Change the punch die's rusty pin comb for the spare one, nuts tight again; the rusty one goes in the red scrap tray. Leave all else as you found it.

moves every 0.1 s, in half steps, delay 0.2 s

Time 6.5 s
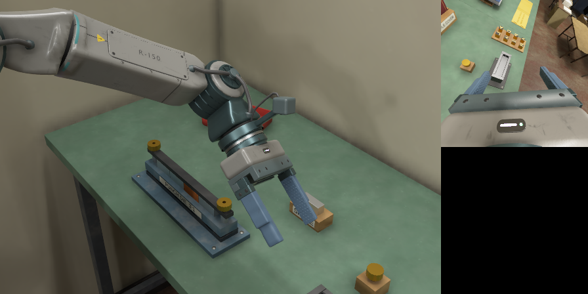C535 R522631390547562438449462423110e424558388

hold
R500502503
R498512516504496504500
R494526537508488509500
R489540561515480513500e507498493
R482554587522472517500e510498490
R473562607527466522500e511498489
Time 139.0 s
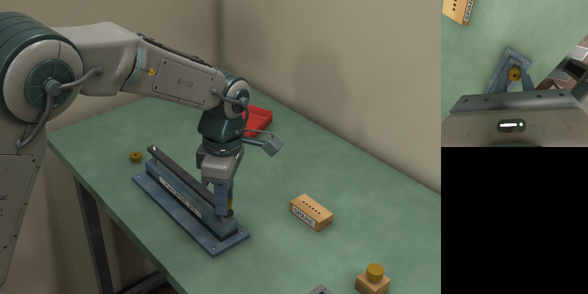C535 R497661439500600500462500408027e445561381

R500500500499614501500
R500500500497614500500
R500500500497614500500
R500500500499616499500
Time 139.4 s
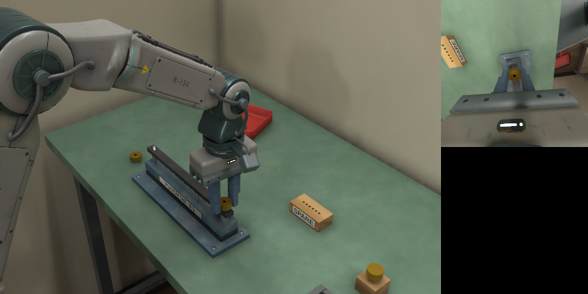C535 R497661439500600500403500474027e442561384

R500500500500616500500
R500500500500614500500
R501500499499614499500
R501500499499614499500
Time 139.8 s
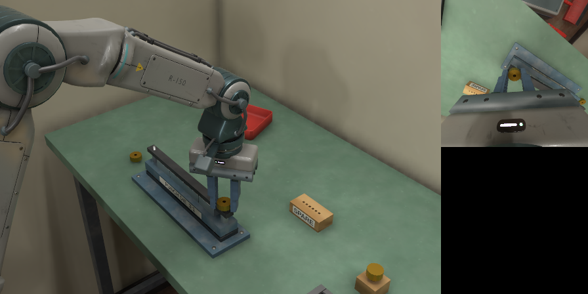C535 R497661439500600500416500554026e439561387

R501500499499616499500
R501500499499616499500
R501500499499614499500
R501500499499614499500
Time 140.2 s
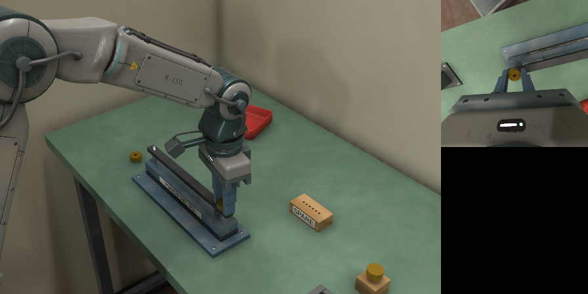C535 R497661439500600500474499597026e436562390

R501500499499614499500
R501500499499614499500
R501498499497616500500
R501498499497616500500
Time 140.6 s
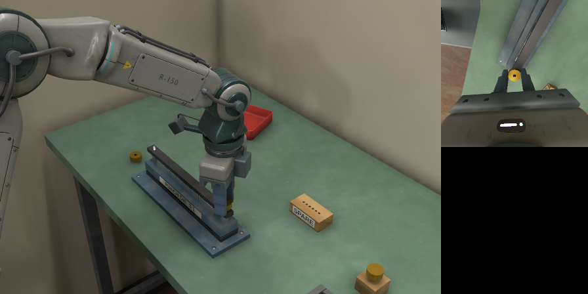C535 R497661439500600501554499584026e433562394

R501498499497614500500
R501498499497614500500
R501498499497614500500e476512529
R501498499499614499500
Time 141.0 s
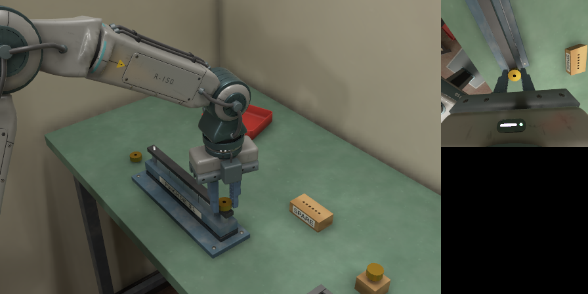C535 R497661439500600501599500516026e429564398

R501498499499608499500
R501498499499568499500
R501498499499526499500
hold
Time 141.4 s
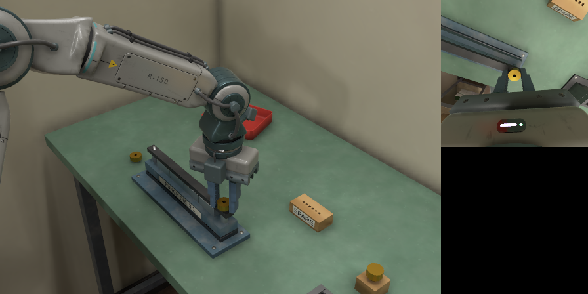C535 R497661439500600500585500447026e425566403

hold
R501498499500500500510
hold
hold
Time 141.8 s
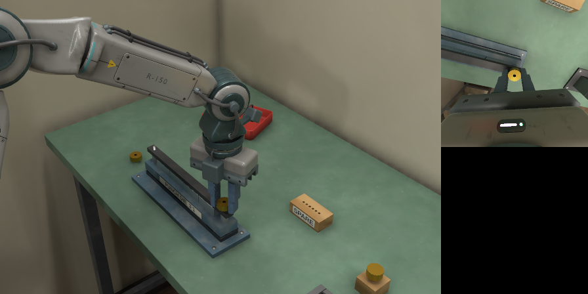C535 R497661439500600500585500447037e425566403

hold
R499500501500492500500
R499500499500456500500
R499500499500418500500
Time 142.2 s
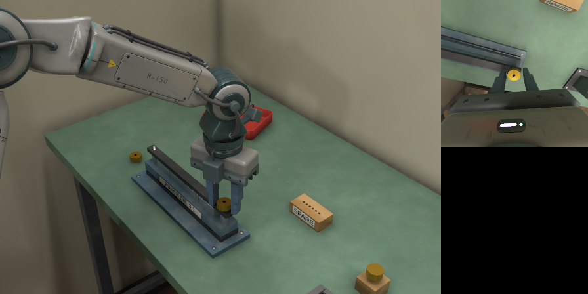C535 R497661439500600500586500448036e425566403

R500500500500398500500
R500500500500394500500
R500500500500394500500
R500500500501394501500
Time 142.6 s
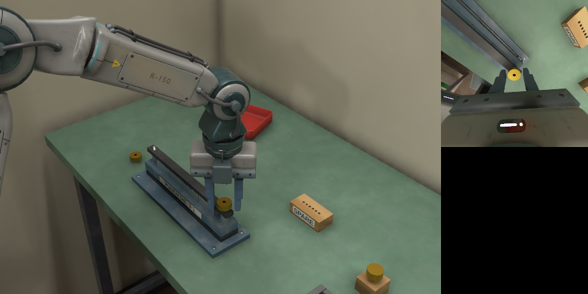C535 R497661438500600500598500522036e429564399

R500500500501394501500
R500500500500392500500
R500500500500392500500
R500500500500394503500
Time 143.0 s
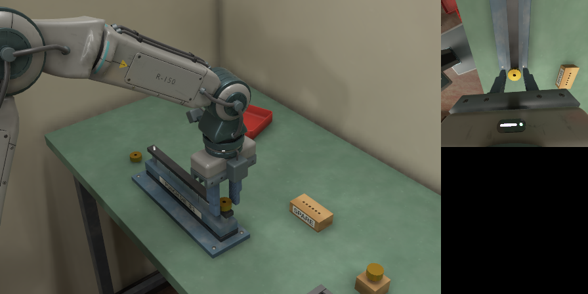C535 R497661439500600500553500585036e432562394

R500500500500394503500
R500500500500394500500
R500500500501394499500
R500500500501394501500
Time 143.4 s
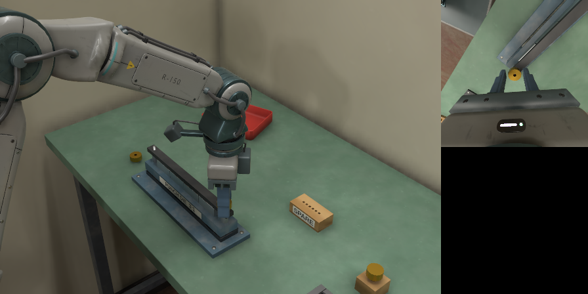C535 R497661439500600500489500599036e436562391

R500500500501394501500
R500500500500394500500
R500500500500394500500
R500500500500394500500
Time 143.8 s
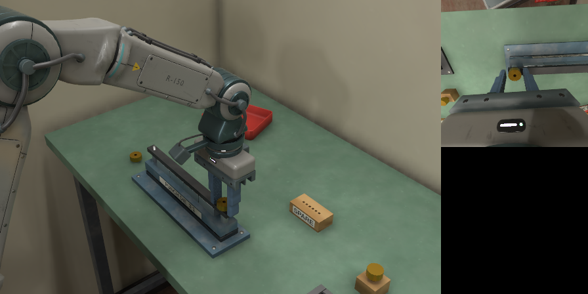C535 R497661438500600500422500563036e438561387

R500500500501394501500
R499500499501392501500
R500500500500392500500
R500500500500394500500
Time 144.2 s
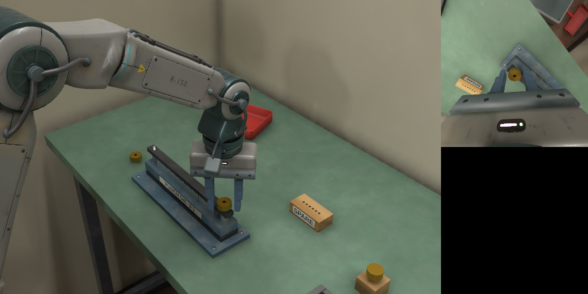C535 R497661438500600500402500481036e441561384

R499500501500394500500
R500500500500400500500
R500500500500436500500
hold
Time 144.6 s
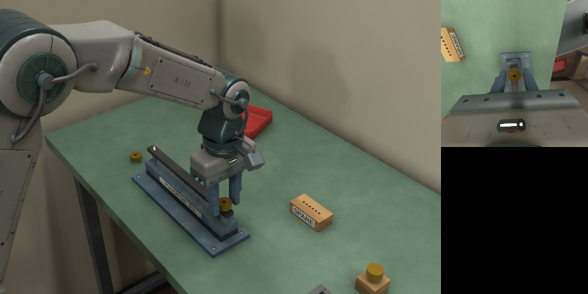C535 R497661438500600500440500420036e444561382

hold
hold
R500500500500500500485
hold
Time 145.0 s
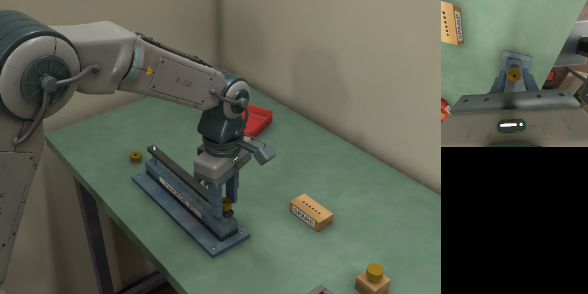C535 R497661439500600500443500418036e444561381

hold
hold
R500500500500524500494
R500500500500566500500
R500500500500596500500
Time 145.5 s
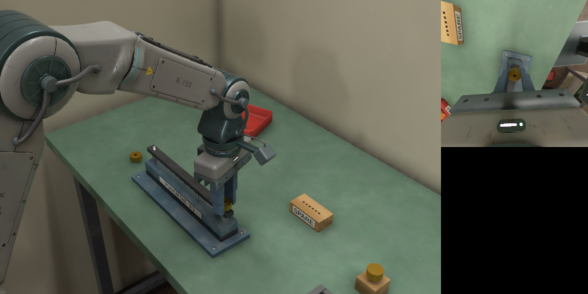C535 R497661439500600500442500419026e444561381

R500500500500604500500
R500500500500606500500
R500500500500606500500e481500518
R500500500499606499500
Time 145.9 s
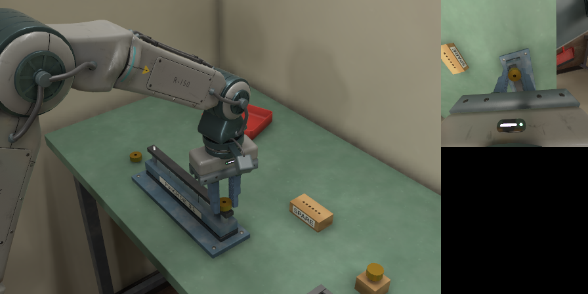C535 R497661439500600500402500482026e442561384

R500500500499606499500
R500500500499608499500
R501500499499608499500
R501500499499606499500
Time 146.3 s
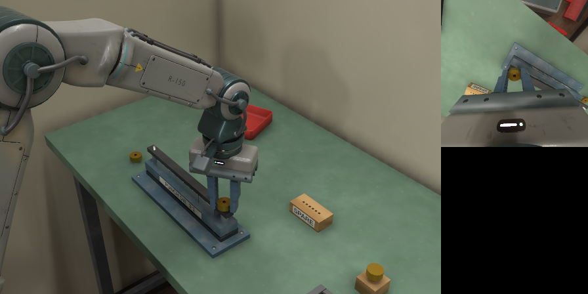C535 R497661439500600500418500557026e438561388

R501500499499606499500
R501498499499606499500
R501498499499606499500
R501498499499606499500
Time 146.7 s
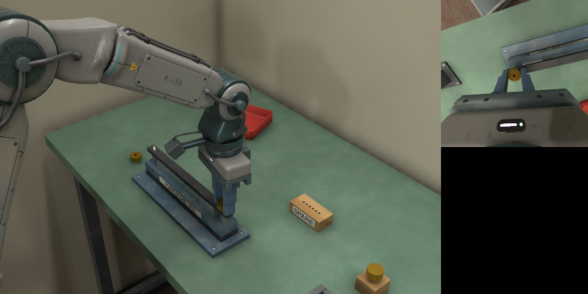C535 R497661439500600501481499598026e436562390

R501498499497606500500
R501498499497608500500
R501498499497608500500
R501498499499606499500
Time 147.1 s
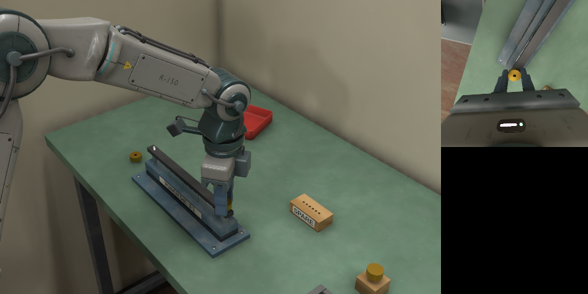C535 R497661439500600501547500589026e433562394

R501498499499606499500
R501498499499606499500
R501498499497606500500
R501498499497606500500
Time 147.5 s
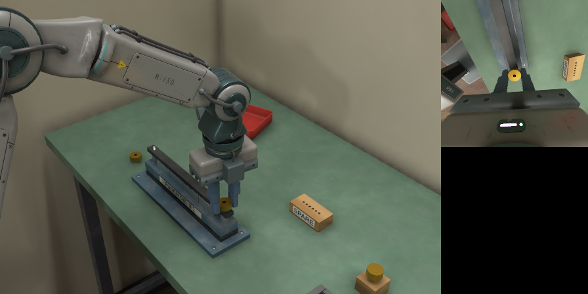C535 R497661439500600501598500521026e429564398

R501498499499608499500
R501498499499584499500
R501498499499542499500
hold
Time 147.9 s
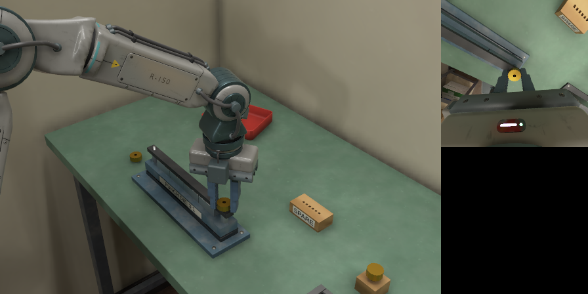C535 R497661439500600500587500451026e426566403

hold
R501498499500500500515
hold
hold
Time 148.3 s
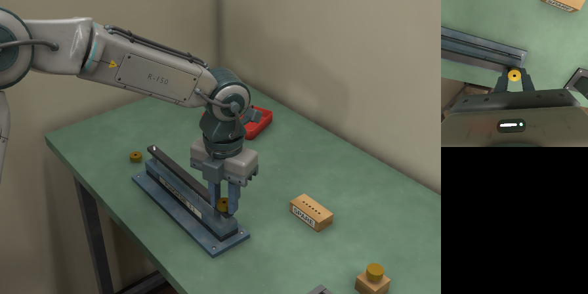C535 R497661439500600500585500447026e426566403

hold
R497498503499496499500
R494482506500486500500
R489464514500468500500
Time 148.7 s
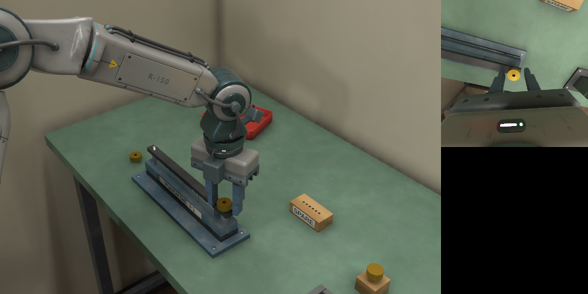C535 R497661438500600500585500447041e426566403

R473462535500440500500
R453472560500416500500
R438486580500402500500
R433494586500398500500
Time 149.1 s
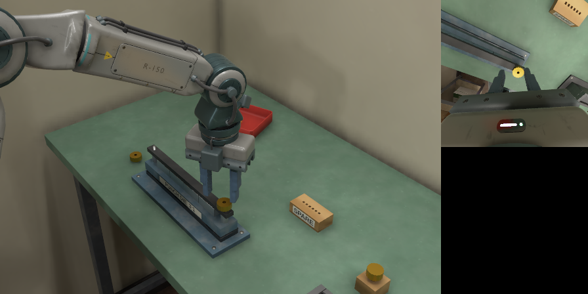C535 R492654446500600500599500485041e424564400

R431500590500398500500
R431500590501398501500
R431500590500398503500
R433500588499398501500
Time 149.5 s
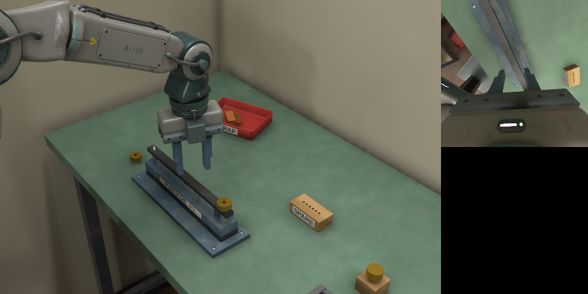C535 R479653462501600500588499548041e422565402

R431502590500398500500e493524538
R431500590501398501500
R428500590501396501500
R433504588501396501500
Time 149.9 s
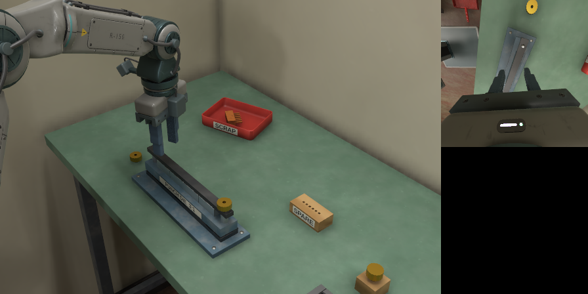C535 R464653481501600500531500595041e421570410

R437514581501396501500
R447526569500396500500
R464544546500406500500
R481558524500420503500
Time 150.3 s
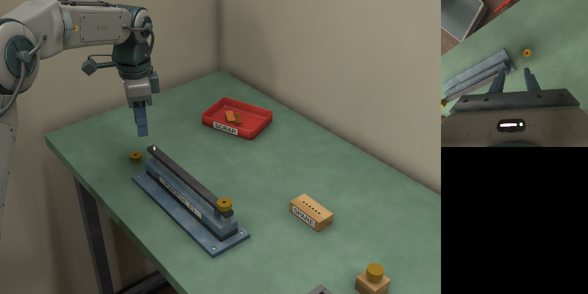C535 R449656500500600500449500586041e422578419

R494554508500440503500
R500540503500458500500
R500520500501478499500
hold
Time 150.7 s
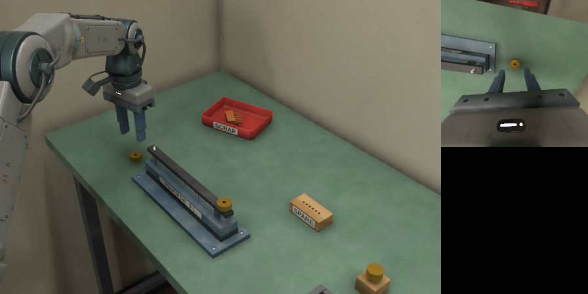C535 R446666504500600500417500556041e425582423

hold
R500500500
hold
R500508500
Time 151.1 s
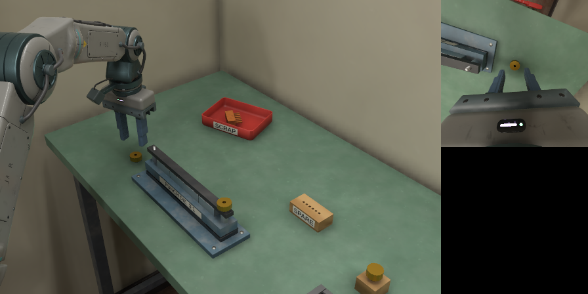C535 R446667504500600500414500551041e425582423

R500522500
R500538500
R500548500
R499546499
